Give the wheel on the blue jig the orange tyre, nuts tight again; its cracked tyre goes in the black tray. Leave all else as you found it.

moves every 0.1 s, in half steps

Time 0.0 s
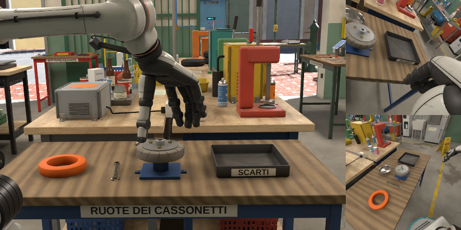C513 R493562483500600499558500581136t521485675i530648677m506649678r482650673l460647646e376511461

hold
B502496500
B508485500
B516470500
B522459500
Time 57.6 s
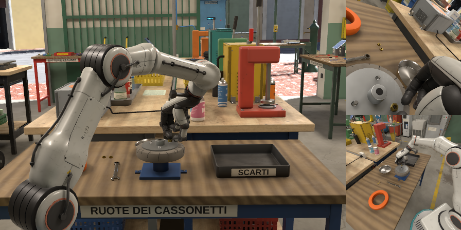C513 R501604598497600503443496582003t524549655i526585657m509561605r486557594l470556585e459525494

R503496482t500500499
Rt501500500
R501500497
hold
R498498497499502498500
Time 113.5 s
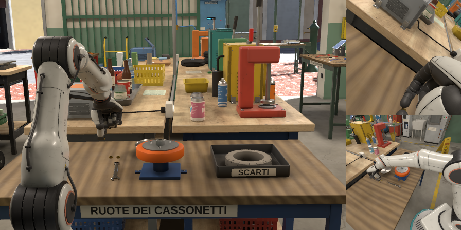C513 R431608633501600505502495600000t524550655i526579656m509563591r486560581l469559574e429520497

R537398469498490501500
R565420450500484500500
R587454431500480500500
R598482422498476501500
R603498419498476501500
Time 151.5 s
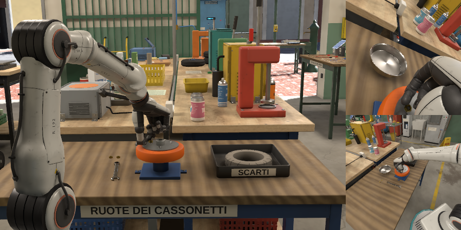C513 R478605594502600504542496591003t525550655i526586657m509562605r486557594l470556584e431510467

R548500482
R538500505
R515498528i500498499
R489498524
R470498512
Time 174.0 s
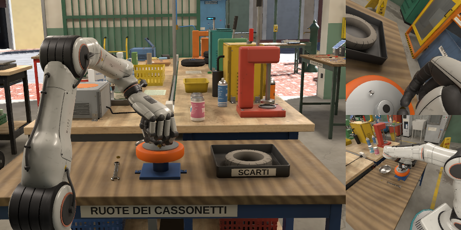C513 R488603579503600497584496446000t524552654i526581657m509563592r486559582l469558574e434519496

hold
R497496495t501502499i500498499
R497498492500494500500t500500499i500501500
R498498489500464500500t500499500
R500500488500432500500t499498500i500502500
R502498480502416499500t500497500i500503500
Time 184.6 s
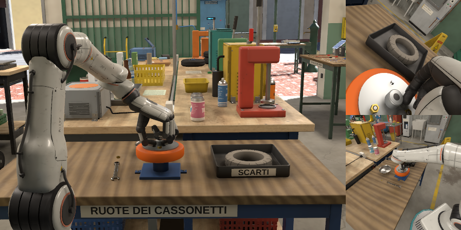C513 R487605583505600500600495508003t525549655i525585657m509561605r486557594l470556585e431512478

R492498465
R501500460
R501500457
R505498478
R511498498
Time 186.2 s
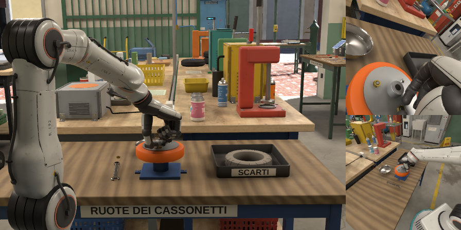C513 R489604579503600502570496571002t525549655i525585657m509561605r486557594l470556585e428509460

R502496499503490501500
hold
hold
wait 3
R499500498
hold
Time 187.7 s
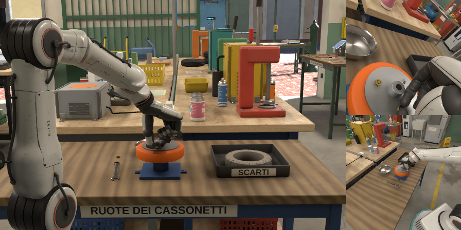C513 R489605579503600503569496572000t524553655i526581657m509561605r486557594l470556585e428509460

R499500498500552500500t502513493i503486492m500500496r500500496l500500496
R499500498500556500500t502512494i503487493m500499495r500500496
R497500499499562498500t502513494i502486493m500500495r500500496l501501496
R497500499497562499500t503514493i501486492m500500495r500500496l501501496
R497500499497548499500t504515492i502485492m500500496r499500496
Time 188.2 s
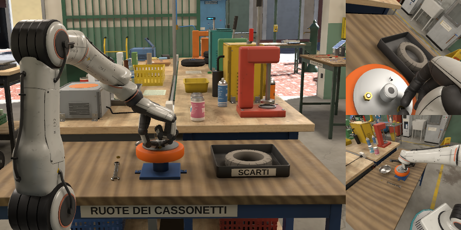C513 R488605579504600502595495529000t522553655i526581657m509561599r486557589l470556580e430510469

R499500498498524501500m500500496r499501496l500501497
R500500500t505516492m500501497l500501497
Rt506517491i503485491m500501497r500502498
Ri503484491m500501497r500502498l500501498
Rt503509496i502492496m500500499r500500499l500500499
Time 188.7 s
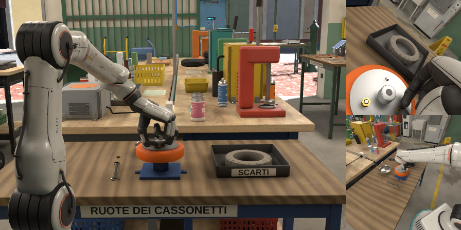C513 R488604578504600501599496514000t522553655i526580657m510562593r486559583l469558575e430511472

Rt500499500i500499500m500499502r500499501l500500501
R500498500i500501500m500499502
Rt500498500i500502500
R500496500t500497500i500503500
Rt501497500i500504500m500500503r500500503l500500502
R499496491500504500500t502498500m500500507r500499506l501498505
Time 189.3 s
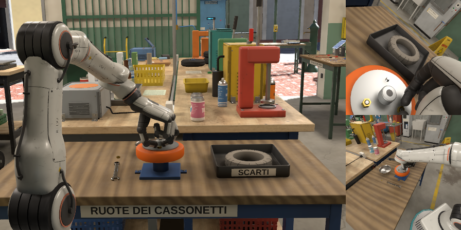C513 R488604579504600501599496514001t522550655i526583657m510561595r486557585l469558577e430511472

R498500478500510500500m499500508l501498505
R497502476500510500500m499501507r500501504l501498504
R499502487500506500500t501500500m500500503r500500503l500500502
Rm500501503r500500503l500500503
Rm500500502
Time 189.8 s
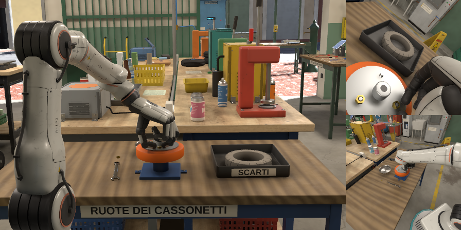C513 R488605575504600501600496508003t524549655i526585657m509561604r486557592l470556582e430511471

hold
R501486497t500499500i499501500
R501462497
R492446510500490500500
R477446531500474500500
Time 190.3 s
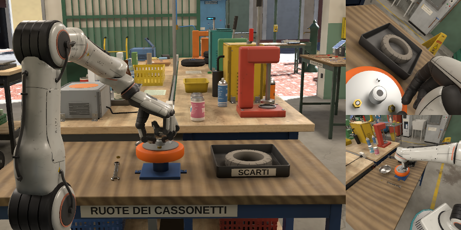C513 R487598576504600501599496510004t524548655i525586657m509562605r486557594l470556584e430511469

R460462553500458500500
R451482568500446500500
R446496576502440499500
R444500577503440501500
R443498578504438502500
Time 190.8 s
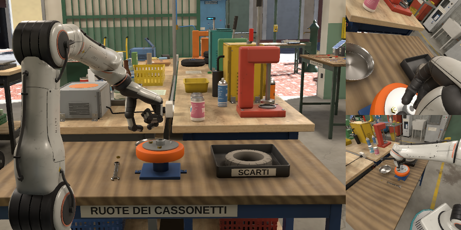C513 R476593593505600501586496551004t524548655i525586657m509562605r486557594l470556584e429511471

R444498580504436502500
R445498579504438502500
R444498580504438502500
R444500577504438502500
R446508576505438504500
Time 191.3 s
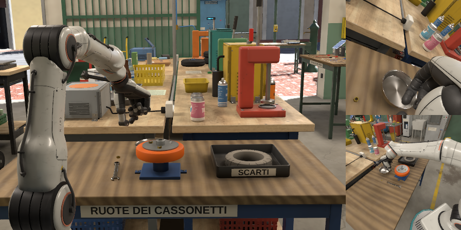C513 R460593615503600502543497590004t524548655i525586657m509562605r486557594l470556584e431514482

R452530570505444504500
R460564558505456504500
R470594540505468504500
R486604518505484504500
R498596504
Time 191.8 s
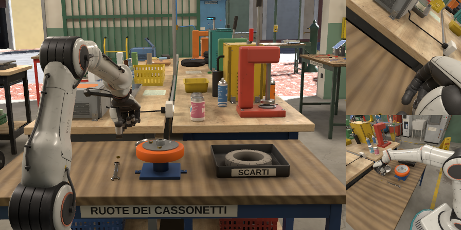C513 R449612631501600503502497600004t524548655i525586657m509562605r486557594l470556584e434520497

R501580497
R501564494
R502542496
R501526497
R501510497
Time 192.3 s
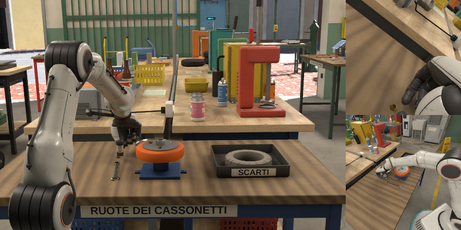C513 R449627631500600504502496600004t524548655i525586657m509562605r486557594l470556584e435523502

hold
hold
hold
R489500502500502500500
R483504506500504500500
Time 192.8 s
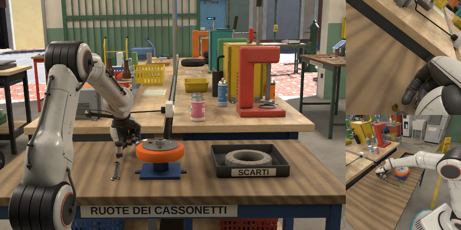C513 R447628631500600504503496600004t524548655i525586657m509562605r486557594l470556584e435523502

R483510506499504498500
R488514503
R494516501502502499500
R499512498
R501506497
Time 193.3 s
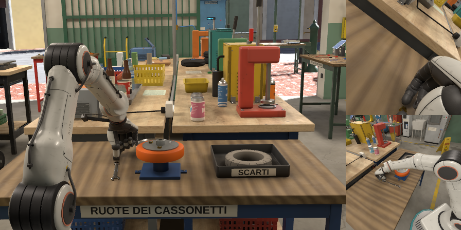C513 R445631633501600504505495600004t524548655i525586657m509562605r486557594l470556584e434524504

hold
Rt501500500
hold
Rt500503500i500497500
R500498496t500505500i500495500
R500494496i501495500
Rt500504500i501495500
R501494497t500498500i500499500
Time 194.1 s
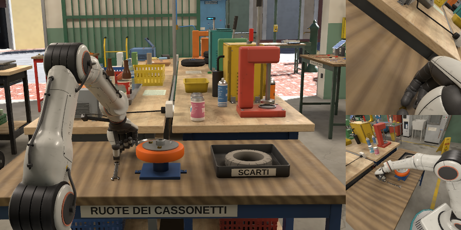C513 R445631632501600505505495600000t524552655i526582657m509561605r486557594l470556584e434524504

Rt500500499i500498499m500500499r500500499l501500499
Rt501502498i501497498m500500495r500500496l501500496
Rt501504499i501496498
Rm500500495r500500496l501501496
Rm500500495r500500496l501501496
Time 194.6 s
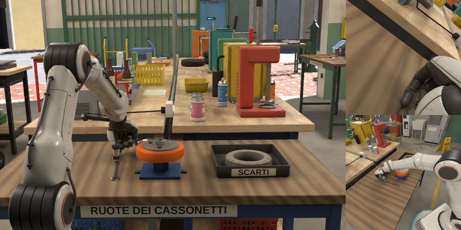C513 R445631632501600504505495600000t524552654i526580657m509562600r486557590l470556580e434524504

Rr500500496
R501488497m500500496r500501496l500500497
R501472497t500503498m500500496r499501496l500501497
R501448497
R501426497m500501497r499502498l500501498
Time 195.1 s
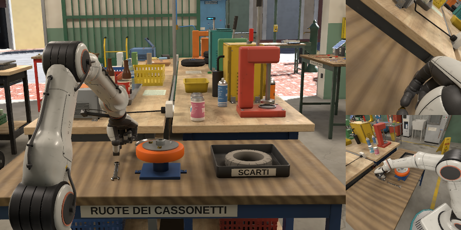C513 R445626632501600505505495600000t524552654i526580657m509562593r486557583l470558575e434523502

R502402499
R504386495498498501500
R518392487498488501500m500501499r500502498
R538412474500474500500
R555434463500464500500
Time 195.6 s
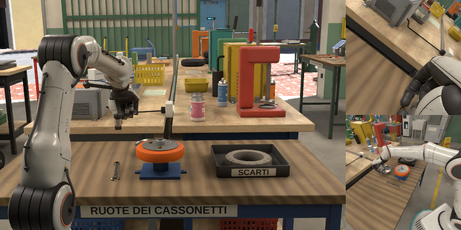C513 R449599630501600505496495600000t524552654i526580657m509563591r486560582l469558574e434518494

R562462457498458501500
R566484454498456501500
R572498453499452503500
R576500448499448503500
R585500443499444503500
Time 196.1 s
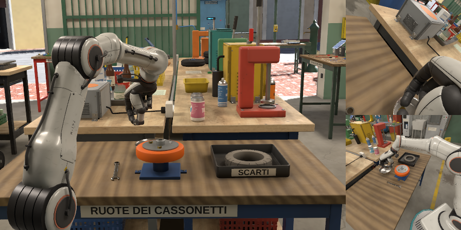C513 R467594618499600504455496589000t524552654i526580657m509563591r486560581l469558574e444520494

R588500441498442501500
R590500440498440501500
R590500440497440502500
R586504442497444502500
R579510449496448500500
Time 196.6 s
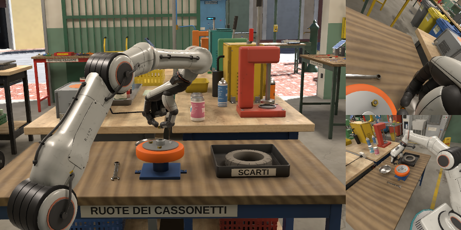C513 R490594602497600505415495552000t524552654i526580657m509563591r486560581l469558574e462532503

R562516459496458500500
R536528475494474501500
R515536486496488500500
R503526493
hold
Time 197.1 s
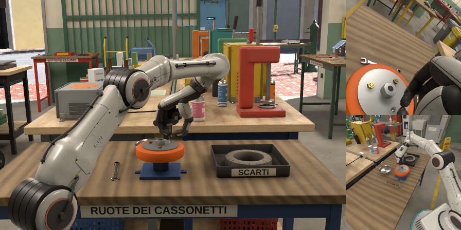C513 R499600596496600503406495533000t524552654i526580657m509563591r486560581l469558574e469541509

hold
R496500498
R490504492498500501500
R484508486
R488510489
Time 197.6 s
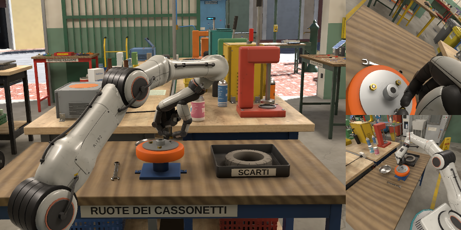C513 R498601595496600501406495533000t524552654i526580657m509563591r486560581l469558574e468540508

R496508493500502500500
R501506497500504500500
R501504497500510500500
R499502498500520500500
R499500498500532500500
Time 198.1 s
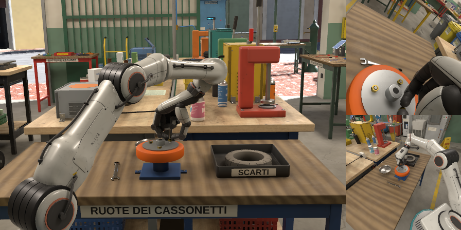C513 R497603594496600501409496541000t524552654i526580657m509563591r486560581l469558574e467536505

R500500496502536499500
R500498496502534499500
R501498497502522499500
R501498497
hold
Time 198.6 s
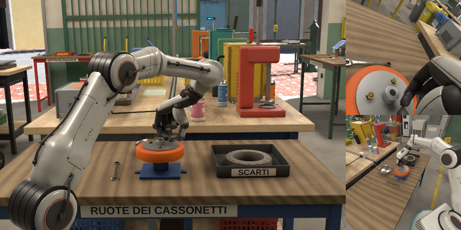C513 R497604594496600502421496561000t524552654i526580657m509563591r486560581l469558574e463529499

hold
R501498497500530500500
R501500497500562500500
R500498496502574499500
R500498496502574499500
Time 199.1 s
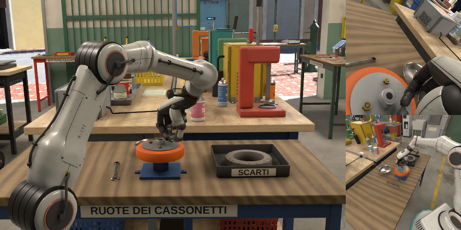C513 R497604594497600502442496581000t524552654i526581657m509563591r486560581l469558574e455522490

R500498496502576499500
R498498497501574497500
R498500497501566497500t501503499i500496498
R498500497501556497500
R498498497501546497500
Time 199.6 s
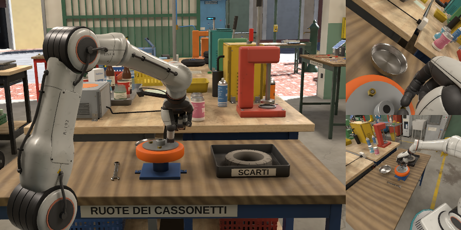C513 R497604594499600503509497600000t524552654i526581657m509563591r486560581l469558574e442514477

R498498497502526496500
hold
hold
R499496498
R499494498500500500500
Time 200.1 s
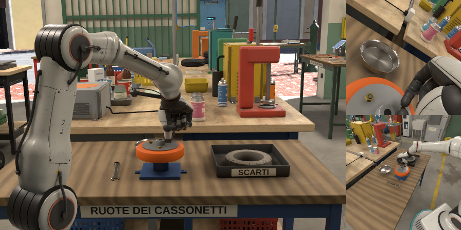C513 R497604594501600504520496598000t524552654i526581657m509563591r486560581l469558574e440513475

hold
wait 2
R502496496t500502500i500498499
R505498497500496500500t500501500i500501500
R508500497500478500500t500499500
R506500499500458500500t500498500i500502500
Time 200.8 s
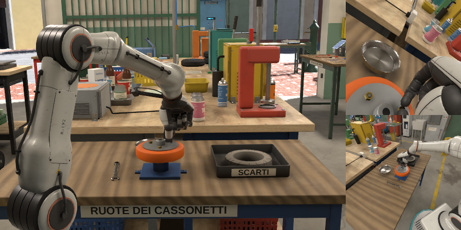C513 R498603594501600504513496599000t524552655i526581657m509563591r486560581l469558574e441513476

R504500500501450502500t500497500i500503500
R504500502501448502500m500499506r500499502l500499502
R508500505501436502500m500498510r500496505
R511500510501424502500t500499500m500498510r500498509l501498508
R509502515499432503500m500500507r500499507
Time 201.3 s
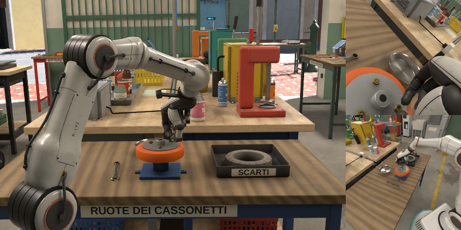C513 R499604595499600504465496593002t524549655i526584657m509562599r486557585l469557576e454520488

R501502521499464503500m500500503r500500506l500500505
R491500515499490503500m500501503l500500503
R481496493r500500503
R475498475
R466500472m500500501l501500501
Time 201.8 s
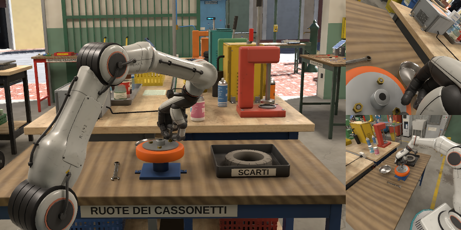C513 R498604597498600504443496582004t519547655i526584657m509562605r486557593l469556584e457523492

R468500471t507501500
R493500466t505504499
R520502471t502502499
R528502496t499501500
R528500518i500499499
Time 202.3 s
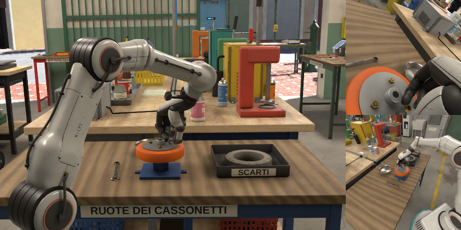C513 R496604591496600504443495582002t526549655i526584656m509562605r486557594l470556584e455521489

R536498525
R534498524i499499499
R502500529
R476496526
R469498500
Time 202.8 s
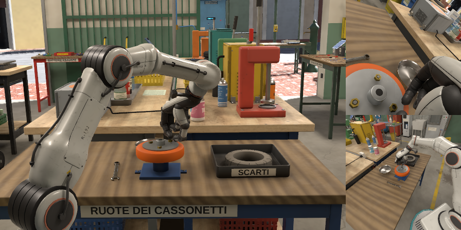C513 R500604599497600503443496582003t524549655i525585656m509562605r486557594l470556584e459525494

R473498475
R468498471
R468498471t507501499
R493500466
R520502471t502502499
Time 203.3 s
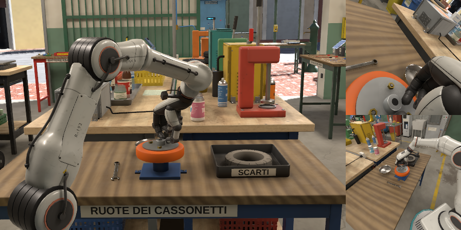C513 R494604593497600504443495582004t525548655i525585656m509562605r486557594l470556584e454520488

R528500496t500501500
R526500519t499500500
R536498525
R536498525i499499501
R505500530i500498500
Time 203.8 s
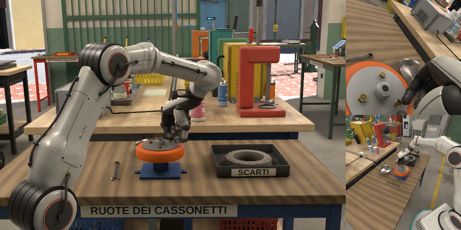C513 R501604595497600503443496582003t525549654i525585656m509562605r486557594l470556584e459524493

R476496526i500499500
R469496500
R471496476
R468498471
R469498470t507502500
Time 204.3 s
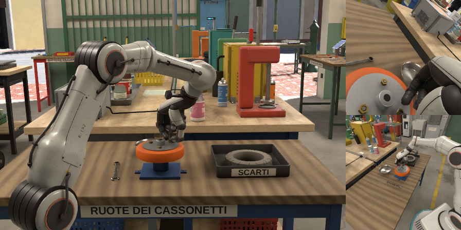C513 R497604596497600503443496582006t520546655i525585657m509562605r486557594l470556584e456522491

R493500466t505504499
R518502472t502502500
R528500496t499500500
R528500518
R535498523
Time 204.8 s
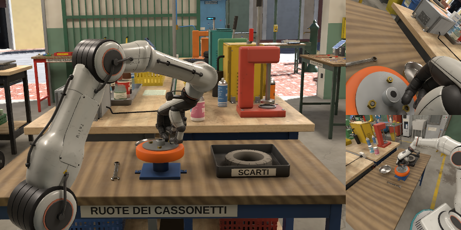C513 R498605593497600504443495582004t525549655i525586657m509562605r486557594l470556584e457522490

R530498522
R501498528i500498499
R476496526
R469496500
R471498476
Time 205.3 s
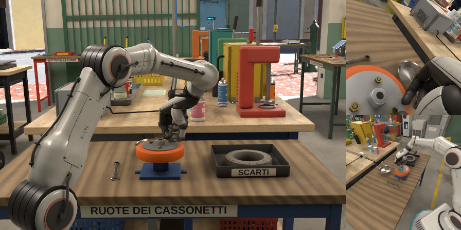C513 R499605599497600503443496582003t523549655i525584656m509562605r486557594l470556584e458524494

R466498472
R468500471t507501500
R493500466t505504499
R520500471
R528500496t500501500
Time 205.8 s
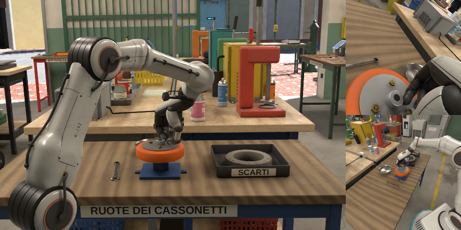C513 R496604591497600504444495582003t526549655i525585657m509562605r486557594l470556584e454520488

R528500518t499500500
R536498525i500501501
R534500524
R502500529i500499500
R476496526
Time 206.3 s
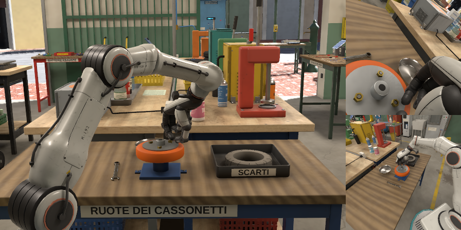C513 R501605598496600503443495582003t525549655i526585657m509562605r486557594l470556584e460525494

R471496499
R471496476
R466498472
R468500471t507501500
R493500466t505504499
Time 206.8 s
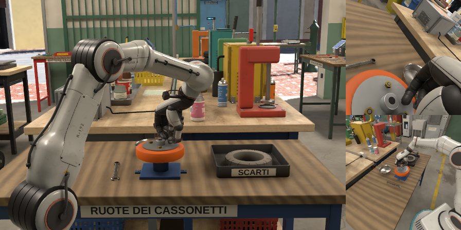C513 R494605594497600504443495582005t524547655i525585657m509562605r486557594l470556584e454521489

R520500471
R528500496t500501500
R528500518t499500500
R536498525
R534500524
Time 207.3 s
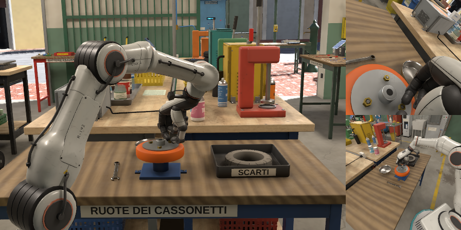C513 R500605594497600503443495582003t525549655i525585657m509562605r486557594l470556584e458523492

R502500529
R476496526
R469496500
R472496477
R466498472
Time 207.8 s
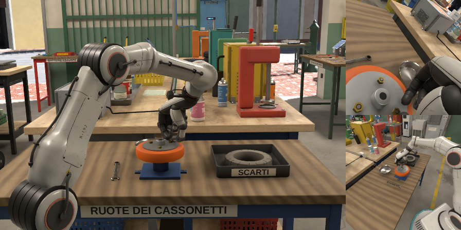C513 R498605597498600503443496582004t518548655i525585657m509562605r486557594l470556584e457523492

R467500469t507501500
R492500465t506504499
R520502471t502502499
R528500496t499500500
R528500518
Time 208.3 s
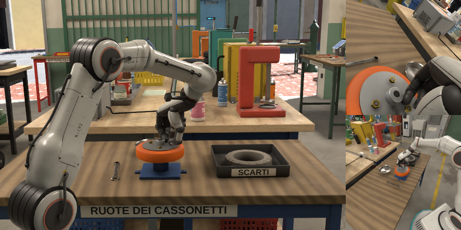C513 R496605591497600504444495582003t526549654i525585657m509562605r486557594l470556584e455521489

R536498525
R538500519
R509500511
R490496506
hold
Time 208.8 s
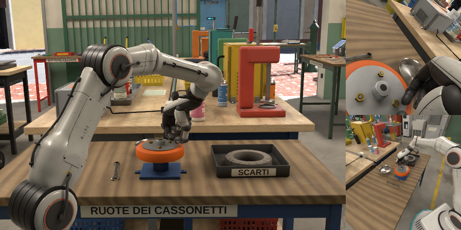C513 R501605596497600503443495582003t524549655i525585657m509562605r486557594l470556584e459525493

hold
R499498498
hold
hold
R493496511
R488496522
